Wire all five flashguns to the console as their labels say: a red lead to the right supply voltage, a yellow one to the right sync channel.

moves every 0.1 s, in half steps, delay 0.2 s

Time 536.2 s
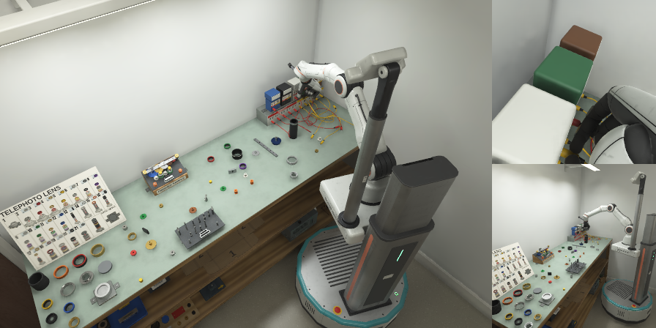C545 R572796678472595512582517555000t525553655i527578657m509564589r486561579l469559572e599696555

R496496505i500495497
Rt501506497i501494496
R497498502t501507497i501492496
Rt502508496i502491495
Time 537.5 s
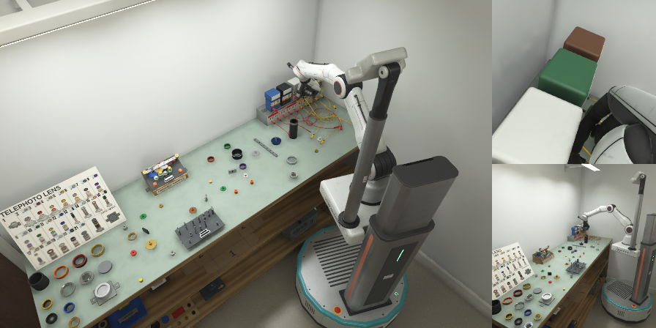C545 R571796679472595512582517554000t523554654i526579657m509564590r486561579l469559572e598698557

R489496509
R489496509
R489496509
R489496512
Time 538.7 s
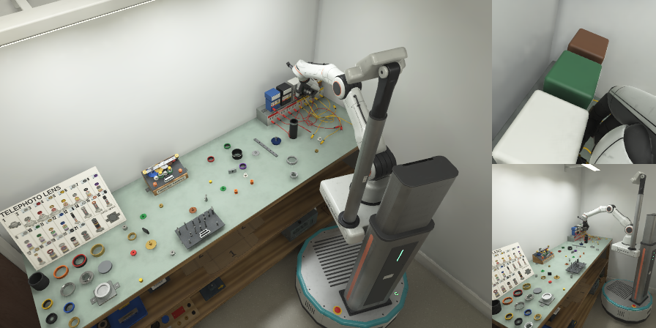C545 R570796681472595513582517555000t523554654i526579657m509564590r486561579l469559572e598699557

R496496501t498499500i498500500
Rt498498500i496501499
R501494497t500497500i499502499
R508482490t500497500i499502499
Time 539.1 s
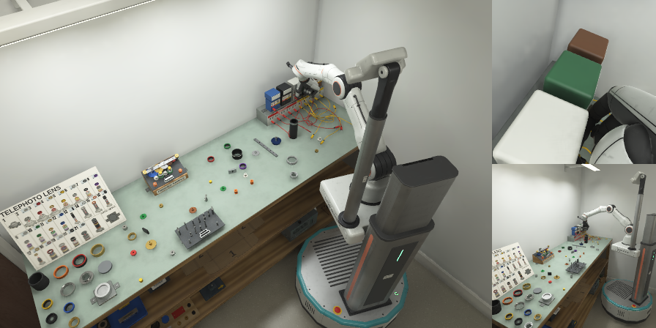C545 R570796680472595512582517555000t523553654i527581658m509564590r486561579l469559572e598699557

R518468481500498500500t500499500
R529456471493486500500
R534456464487472502500t501498500i500503500m500499507r500498506l501497504
R537476454481458503500t501496500i499504500m500498510r500498505l500498504
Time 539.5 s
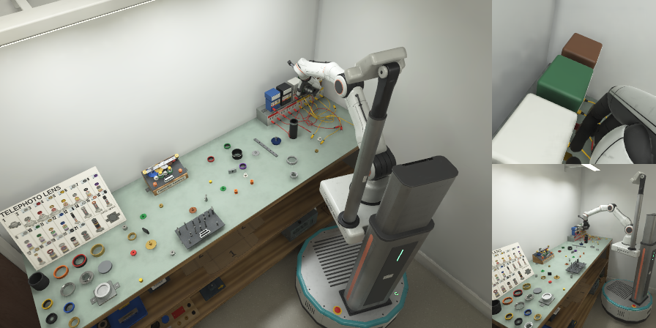C545 R573790677471595509579518558000t523551654i526582657m509564590r486561579l469559572e601694554

R537500447476450504500m500498510r500498509l501498508
R534514449479446504500m500500507l501499506
R529518452483446507500m500500503r500499507l500500504
R526520452487446509500m500500503r500500503l500500502
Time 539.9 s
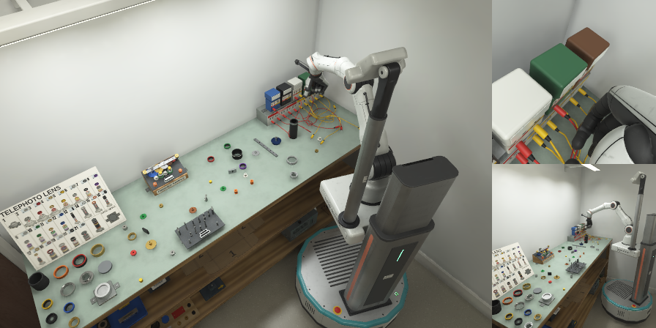C545 R581789665471594485554530579005t524548654i525587657m509561601r486558589l469556581e609687549

R525520455490444511500m500500503r500500503l501500502
R524520456496446512500t501500500m500501503r500499502l501500502
R524522456500448512500l501499502
R523520454503448512500
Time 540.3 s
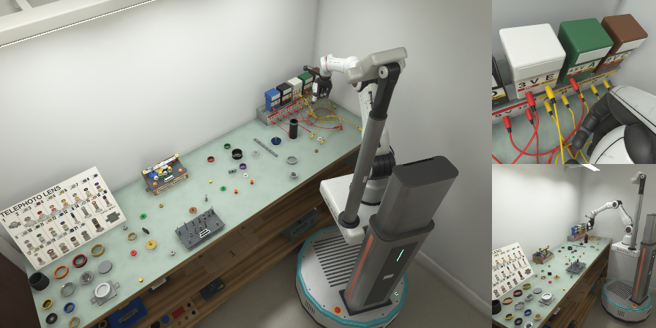C545 R586793654475591466516538591005t524547654i525587657m509561605r486557594l470556583e615685548

R523518454506450513500
R523520451510452512500
R522522450515454512500
R522520450517456511500
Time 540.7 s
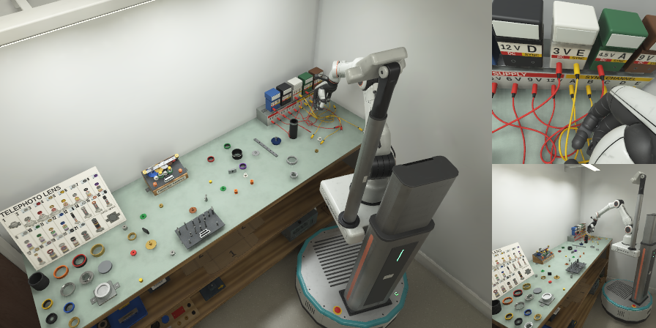C545 R591798644482591463477533592006t525547654i525587657m509562605r486557594l470555585e620683546

R524522449518458510500
R524522446520462508500
R526524442522464507500
R529526438525466505500
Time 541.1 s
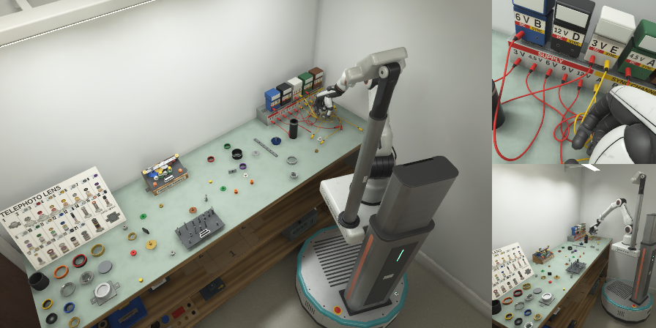C545 R595803633487595471447518583006t525547654i525587657m509562605r486557594l470555585e624679541

R528530436526470502500
R525534440520476501500
R523538447514482500500
R516540466507490500500
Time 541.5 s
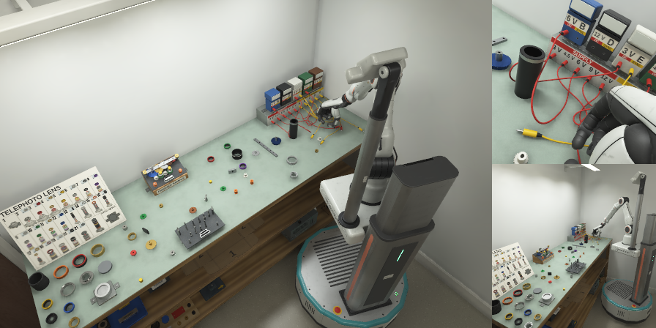C545 R601810621490599487429502571006t525547654i525587657m509562605r486557594l470555585e627676535

R508534483502496499500
R503522493
hold
hold
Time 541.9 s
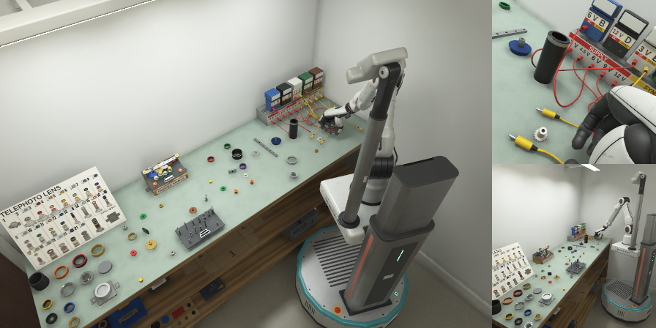C545 R603817616491599490426500567006t525547654i525587657m509562605r486557594l470555585e629677537

hold
R492512488
R484528479
R485530481
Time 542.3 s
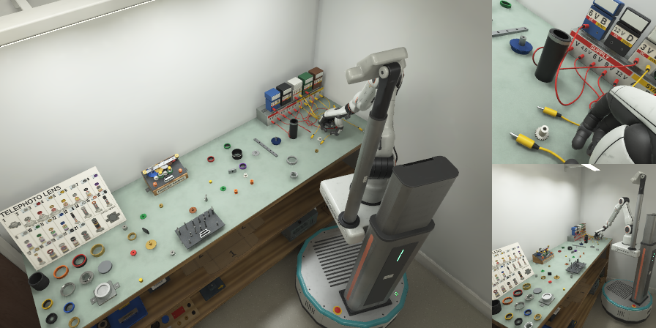C545 R602819615491599490426500567006t525547654i525587657m509562605r486557594l470555585e629677537

R492522491
R497516495
R501510497
hold
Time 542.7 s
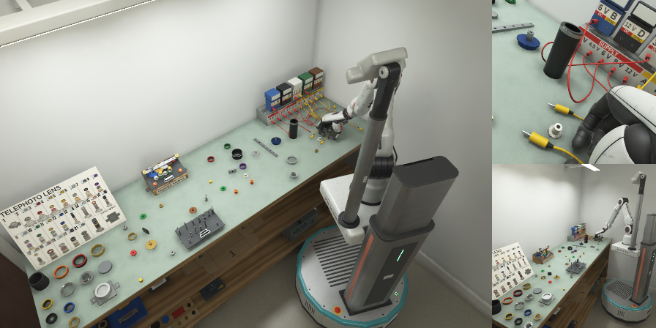C545 R600824613491599490426500567005t525547654i525586656m509562605r486557594l470555585e628678540

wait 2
R501504497
R501502497t499502501i500498501
Rt500504501i501495501
hold
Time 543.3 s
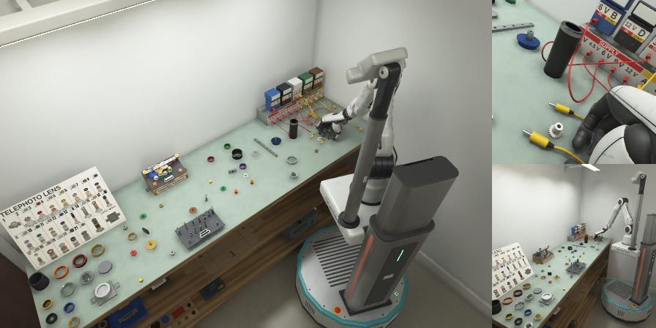C545 R600824613491599490426500567004t524548654i525586657m509562605r486557594l470555585e628678540

Rt500503500i500495500
R501502497t500503500i500495500
Ri501495500
Rt500503500i501495500
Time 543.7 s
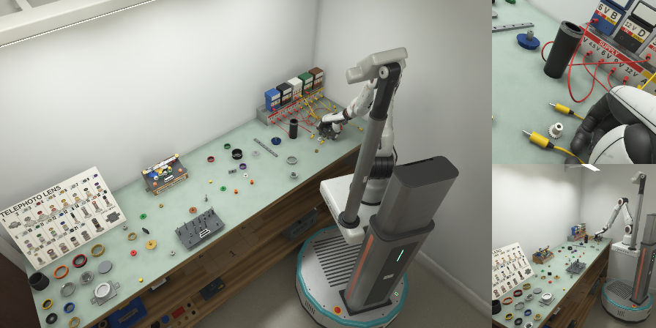C545 R600824613491599490426500567000t525552654i526580657m509562605r486557594l470555585e628678540

Rt500503500i500495500
Rt500504500i500495500
hold
Rt500504500i501495499
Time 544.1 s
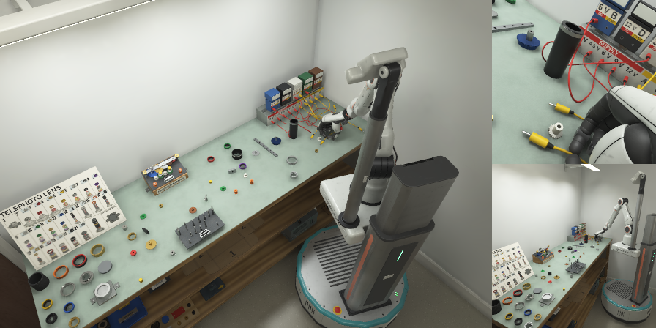C545 R600824613491599490426500567000t525554655i526575657m509562605r486557594l470555585e628678540

Rt500504498i501496498m500500499r500501498l500500499
R501502497t501508496i502492495m500500495r500500496l500500497
Rt501512494i502489493r500500496l501501496
Rm500500495r500500496l501501496
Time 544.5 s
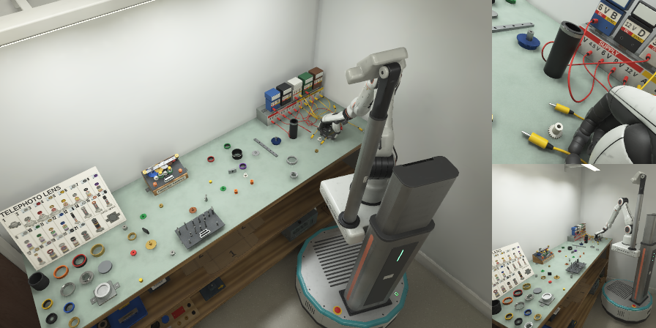C545 R601824613491599490426500567000t525556654i527573656m509562603r486557592l470555583e628678540

Rm500500496r500500496l501501496
Rm500500496r500500496l501501497
Rm500500496r500501496l500501497
Rm500500496r500501496l500501497
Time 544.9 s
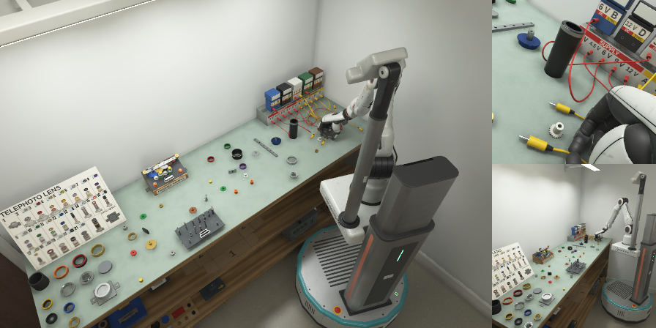C545 R600824613491599490426500567000t525556654i527573656m509562597r486557587l470557578e628678540

R502498499m500500496r499501496l500501497
R504488495m500500496r499501496l500501497
R507476488m500501496
R511466483t501509496i502491495r500502498l500501498
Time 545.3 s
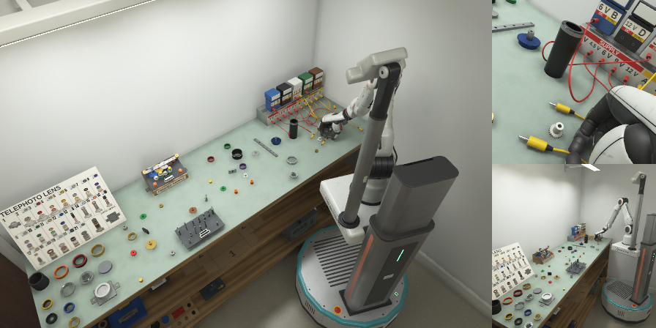C545 R601823613491599490426500567000t525556654i527573656m510562592r486558582l469558574e628678539

R516460477502500499500t500505498i501495497m500502498
R522458469504500499500i501495498r500502499
R525458462504500499500r499502499
R531468456503502498500t500506497i501494497
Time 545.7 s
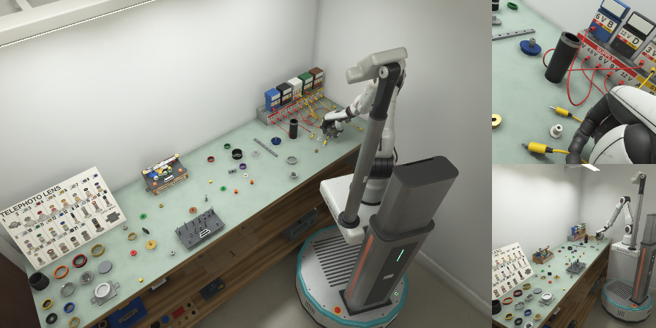C545 R604815608491599492426499567000t525556654i527573656m510564589r486560580l469559572e629673529

R534484454502502499500t500508497i501492496
R528512462496500501500t500509496i501491495
R521536477491498501500t501510495i502490494
R516548495491498501500t501511494i502489493
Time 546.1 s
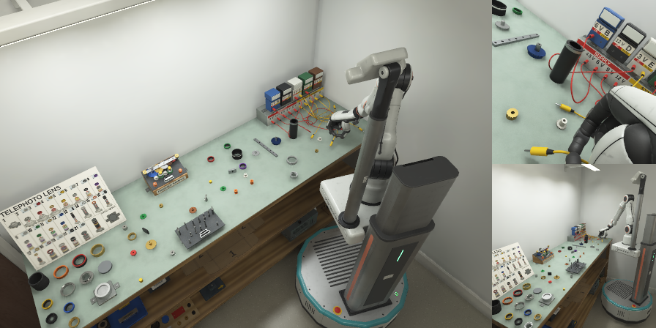C545 R611812599491599494427498568000t525557655i527573657m510565589r485561579l469559572e630669521

R513546508t501508496i502492495
R510538512497500499500t500506497i501493496
R509526511t500508497
R506512506t500507497
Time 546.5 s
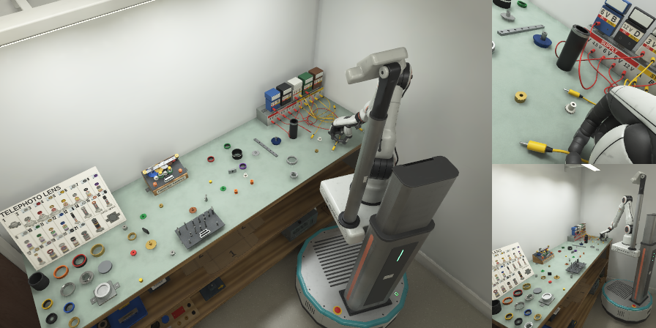C545 R613821600491599490426500567000t525556654i527573656m510565589r485561579l469559572e633674531

Rt500505498i501494497
Ri501495497
hold
hold
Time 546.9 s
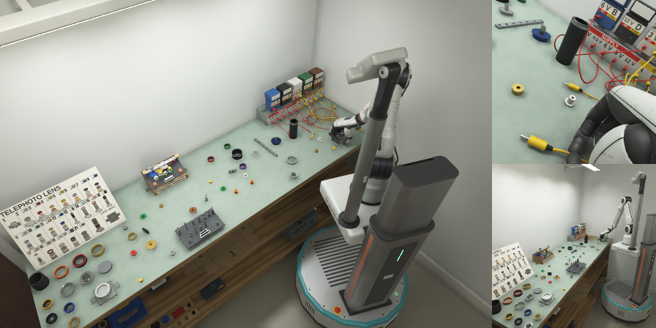C545 R614823601491599489426500568000t525556655i527573657m510565589r485561579l469559572e634675533

hold
Rt500502498i501498498m500499502r500500501l501499502
Rt499493501i499509500m500496506r501496504l501499504
Rt499486500i498518500m499498513r501495509l501499507
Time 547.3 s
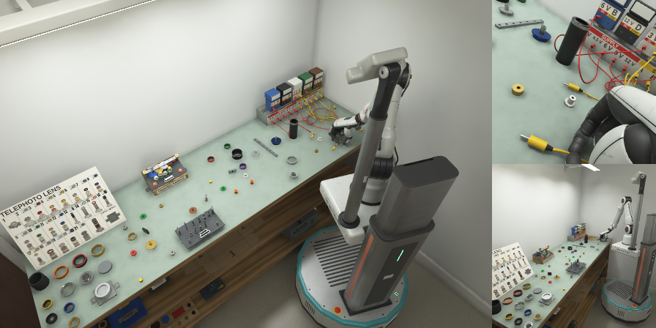C545 R614823601491599490426500568000t525556654i527573657m510564589r485561580l469559572e634675532

Rt499485501i497518500m499499513r500498507l501497509
Rt500490500m499501509r500500505l501498507
Rr500500503l501498504
Rr500500503l500500502
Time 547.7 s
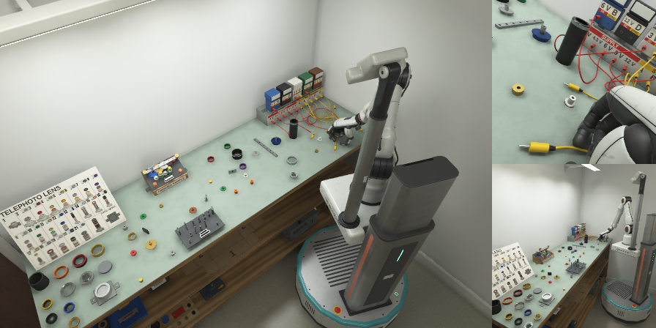C545 R614823600491599490426500568015t524541655i524593657m509562604r486557589l470556582e634675532

Ri500499500m500500501r500500503
Rr500500503l500500501
hold
hold
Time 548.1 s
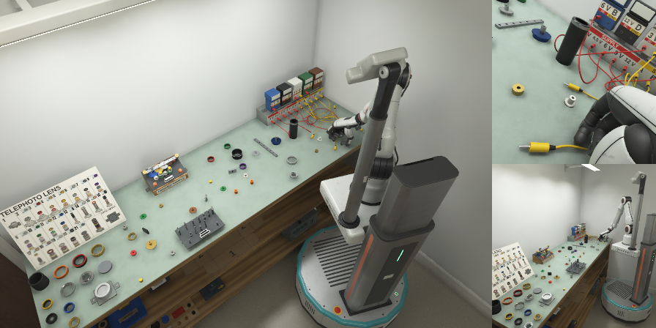C545 R614823601491599490426500568017t524539655i524594657m509562605r486557594l470555585e634675532

R502498499
R502496499
R500494500
R499492498
R499488498
R501484497
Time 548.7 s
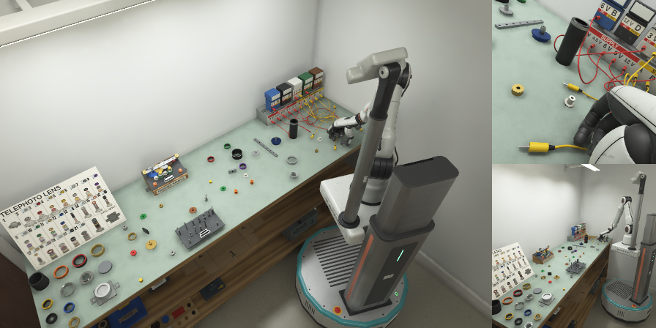C545 R614822601491599490426500568017t524539655i524594657m509562605r486557594l470555585e633674532

R502480499
R502476499
R499472498
R499472498
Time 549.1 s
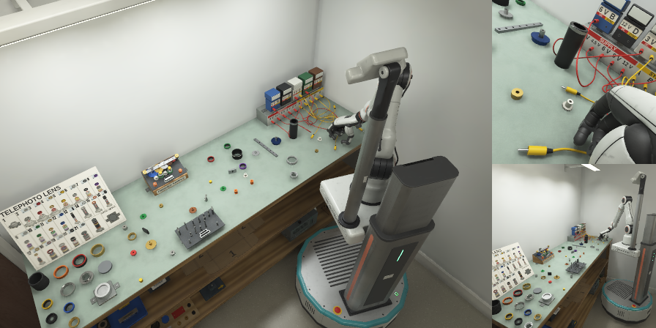C545 R614819601491599490426500568017t524539655i524594657m509562605r486557594l470555585e633673529

R499476498
R502484499
hold
hold
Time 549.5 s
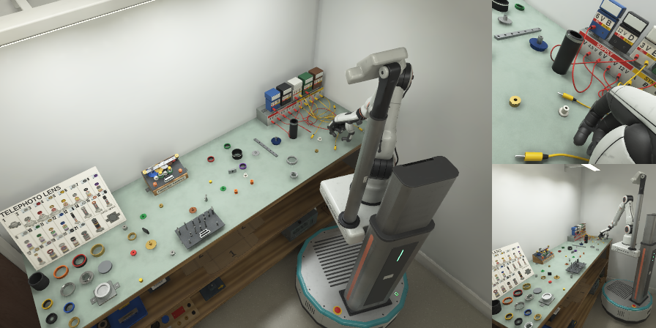C545 R614813600491599490426500568017t524539655i524594657m509562605r486557594l470555585e632671525

hold
hold
R498480497500498500500t500504500i500496500
R496466493498494501500t500505500i501494500
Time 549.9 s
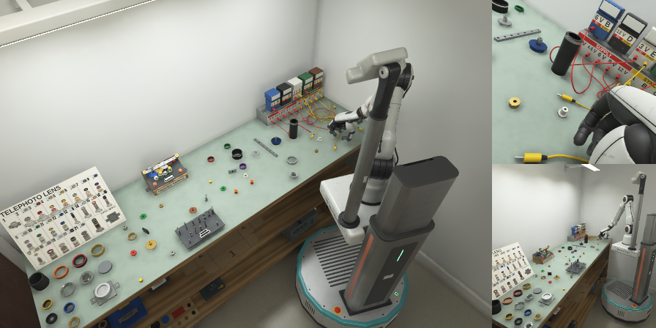C545 R614813600491599490426500568017t524539655i524594657m509562605r486557594l470555585e632671525

R492480491493474507500
R488506489485452510500t500502500i500496500
R489524490479442512500t500502500
R488528489478448510500
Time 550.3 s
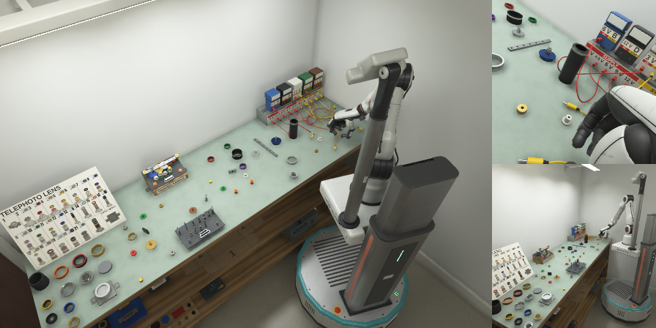C545 R612810598490598483414500552009t524544655i525588657m509562605r486557594l470555585e633673528

R487532484484468505500t500499500i500497499
R488530482t500503498i501494497m500500498r499501498l501500498
R493516486t500500499i500498499m500501500r500501500l501500500
R498504494t500501500i500501500m500500501r500500501
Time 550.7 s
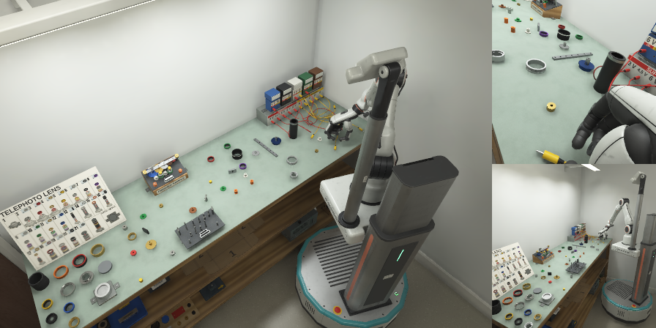C545 R610816595492595470404501528006t524546654i525585656m509561605r486557593l470555584e634680541

Rl500500501
Rm500500501
R501500497
R497512485500498500500
R494524476500496500500
